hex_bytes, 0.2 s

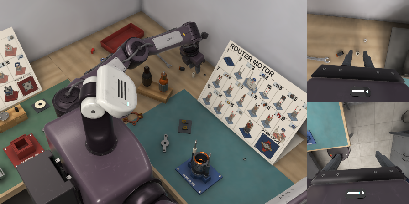R 408 930 353, 0 100 0, 59 0 -81, 110. L 184 1214 1263, 20 97 16, 62 0 -78, 32. Base. Camera 1269, 0 75 66, 100 0 0

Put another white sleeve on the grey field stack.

8008008008008008000007EF8057FB800800800B4B800800800
